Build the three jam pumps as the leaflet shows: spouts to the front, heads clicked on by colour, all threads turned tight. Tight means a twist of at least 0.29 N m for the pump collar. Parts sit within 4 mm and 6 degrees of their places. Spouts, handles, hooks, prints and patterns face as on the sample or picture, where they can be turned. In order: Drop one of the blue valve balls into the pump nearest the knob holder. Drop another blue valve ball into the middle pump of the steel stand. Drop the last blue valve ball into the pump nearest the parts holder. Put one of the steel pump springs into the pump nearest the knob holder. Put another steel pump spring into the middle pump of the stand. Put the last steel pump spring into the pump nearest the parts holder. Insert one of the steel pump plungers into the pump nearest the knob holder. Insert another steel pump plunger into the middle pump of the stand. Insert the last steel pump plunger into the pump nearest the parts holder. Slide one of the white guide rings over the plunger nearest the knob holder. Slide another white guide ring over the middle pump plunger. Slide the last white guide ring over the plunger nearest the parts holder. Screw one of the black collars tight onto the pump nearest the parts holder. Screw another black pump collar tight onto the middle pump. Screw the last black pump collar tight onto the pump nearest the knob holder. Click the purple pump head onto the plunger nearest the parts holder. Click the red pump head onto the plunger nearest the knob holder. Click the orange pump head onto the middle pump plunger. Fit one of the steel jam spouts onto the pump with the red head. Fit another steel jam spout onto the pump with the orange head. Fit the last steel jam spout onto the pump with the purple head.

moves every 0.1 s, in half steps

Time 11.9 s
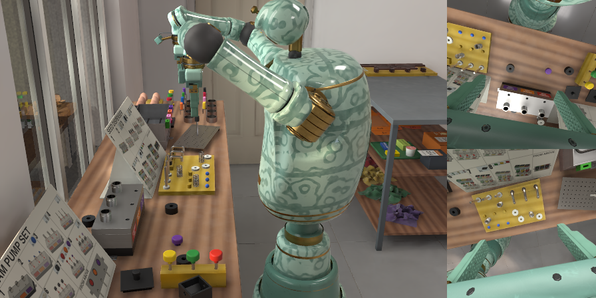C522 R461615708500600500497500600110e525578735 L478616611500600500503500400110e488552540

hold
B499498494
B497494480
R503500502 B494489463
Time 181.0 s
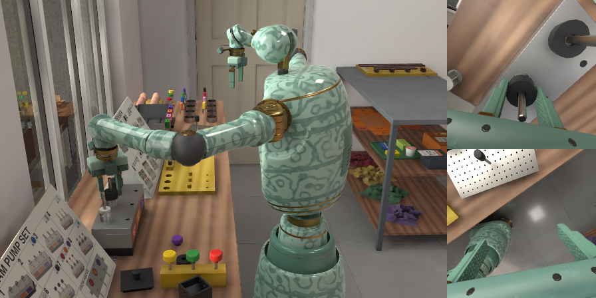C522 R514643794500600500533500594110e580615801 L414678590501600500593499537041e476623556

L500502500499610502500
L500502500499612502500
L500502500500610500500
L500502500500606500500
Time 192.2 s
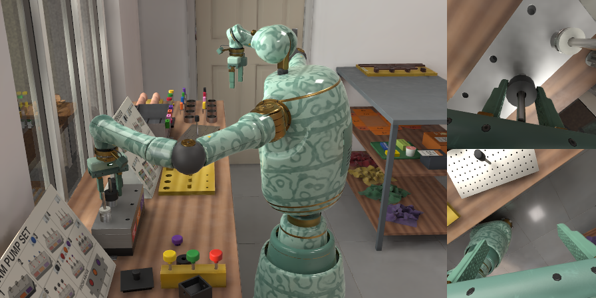C522 R514643794500600500533500594110e580615801 L414679590501600499413500451043e476630556

L502500501500508500500
L502500501500546500500
L502500501500588500500
L502498501500608500500
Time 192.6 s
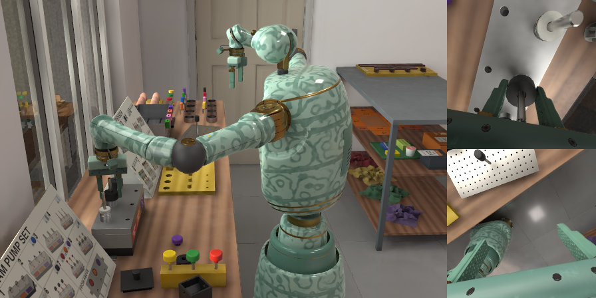C522 R514643794500600500533499594110e580615801 L414679590500600499400500493043e476629556

L502498501500610500500
L502498501500610500500
L502498501500610500500
L502498501500610500500
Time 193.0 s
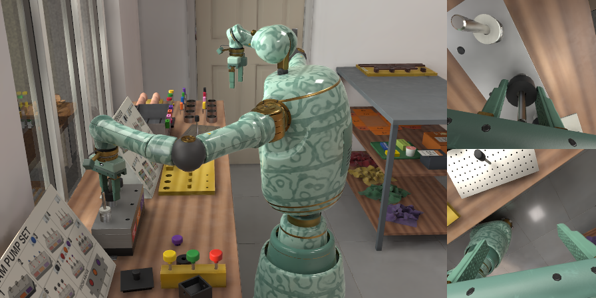C522 R514643794500600500533499594110e580615801 L414679590500600499422501562043e476627556

L502498501500610500500
L502498501500610500500
L502498501500610500500
L502498501500610500500
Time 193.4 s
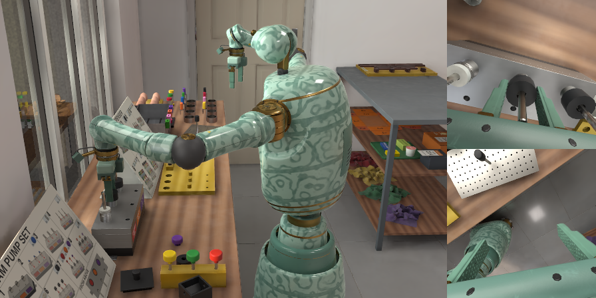C522 R514643794500600500533499594110e580615801 L414679590500600499504501600043e476626555

L502498501500610500500
L500498500500608500500
L500498500500608500500
L500498500500608500500
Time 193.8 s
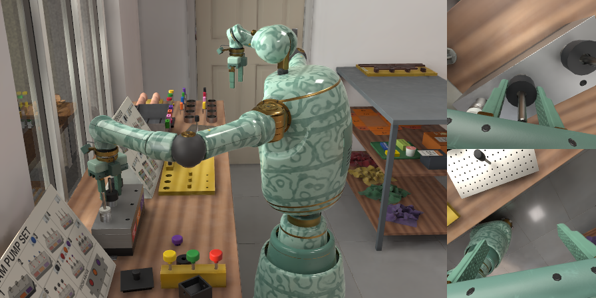C522 R514643794500600500533500594110e580615801 L414679590501600500577500564043e476624555

L500498500500610500500e499482502
L500498500500610500500
L500498500500608500500
L500498500500608500500
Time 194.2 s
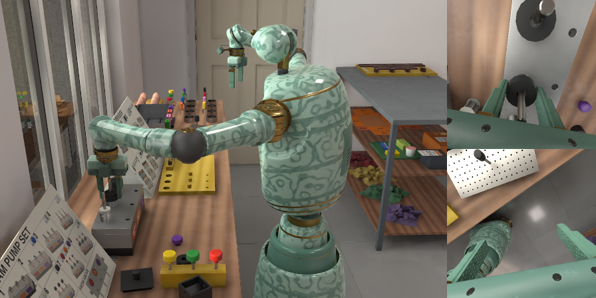C522 R514643794500600500533499594110e580615801 L414679590501600500599499486043e476622556

L500498500500610500500
L500498500500610500500
L500496500500608500500
L500496500500608500500
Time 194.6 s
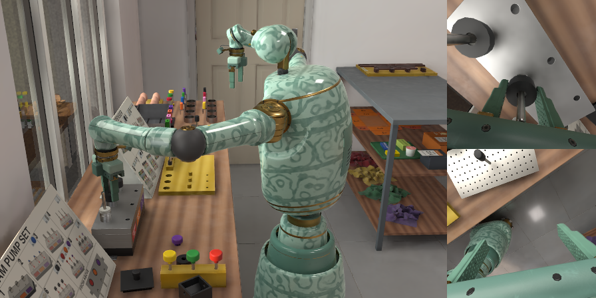C522 R514643794500600500533500594110e580615801 L414679590501600500556499417043e476620556

L500496500500602500500
L500496500500562500500
L500496500500522500500
hold
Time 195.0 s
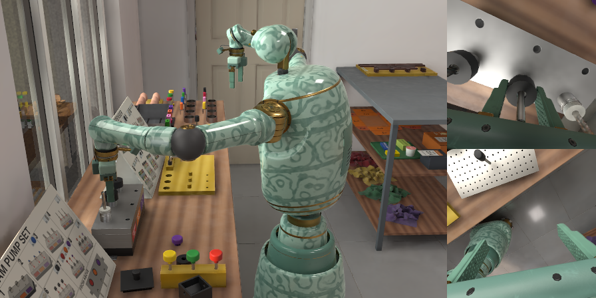C522 R514643794500600500533500594110e580615801 L414679590501600500520499402043e476620556

hold
L500496500500500500511
hold
hold
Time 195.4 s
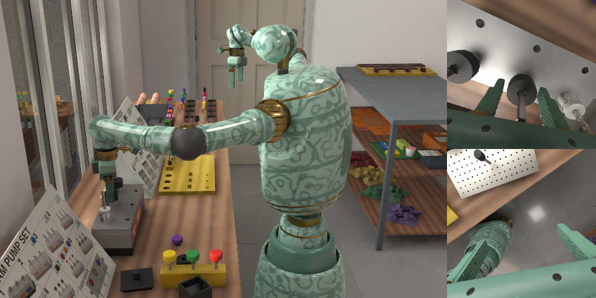C522 R514643794500600500533500594110e580615801 L413679590501600500520499402054e476620556

hold
L503500500500494500500
L503500500500466500500
L501500498500434500500
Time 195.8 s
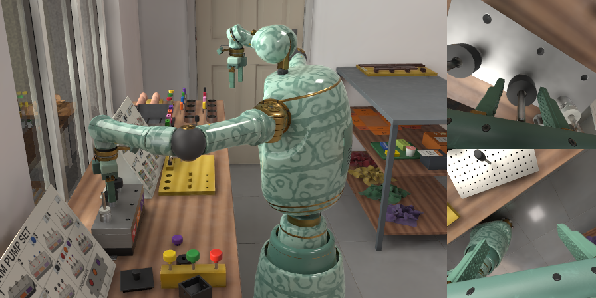C522 R514643794500600500533500594110e580615801 L414679590501600500537499407054e476620556

L500500500500412500500
L500500500500398500500
L501498498500392500500
L501498498500390500500
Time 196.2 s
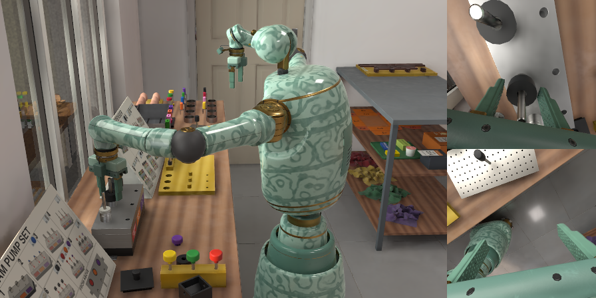C522 R514643794500600500533500594110e580615801 L414679590501600500592499461054e476621556

L502500501500390500500
L502500501500392500500
L500500500499392502500
L501500498499392502500
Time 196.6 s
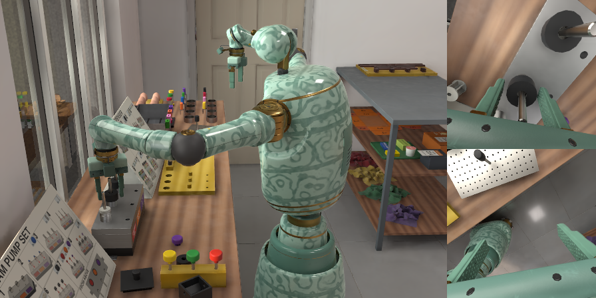C522 R514643794500600500533500594110e580615801 L413679590500600499591500542054e476623556

L503500500500392500500
L500498500500390500500e500500500
L500498500500392500500
L500498500500392500500
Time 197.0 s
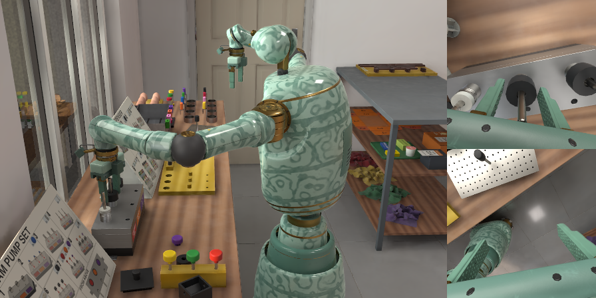C522 R514643794500600500533500594110e580615801 L414679590501600499540500592054e476624556

L501500498500390500500
L503500500500392500500
L502500501500392500500
L500500500500392500500
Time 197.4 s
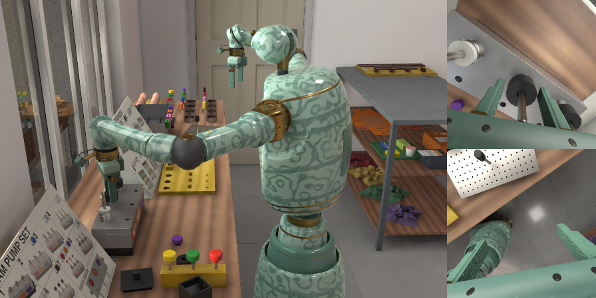C522 R514643794500600500533500594110e580615801 L414679590501600500449501586054e476626556

L500500500500392500500
L500498500500392500500
L503498500500404500500
L503500500500422500500
